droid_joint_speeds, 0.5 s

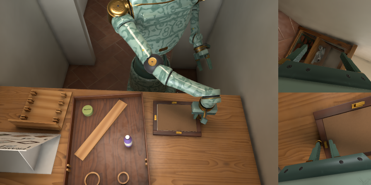R joints 83 -6 -70 36 95 -107 98, 624 -26 839, 1 -1 -100, -43 -90 0, 29. L joints -40 22 -10 124 -34 -30 -24, 295 265 704, 82 2 -57, 57 2 82, 110. Torso joints 273. Base. Camera 896 -466 1800, -47 19 -86, 39 92 -1

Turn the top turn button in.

[-0.01, 0.02, 0.02, 0.00, 0.01, 0.02, -0.05, 1.00, 0.00, 0.00, 0.00, 0.00, 0.00, 0.00, 0.00, 0.00, 0.000, 0.000, 0.000, 0.000]
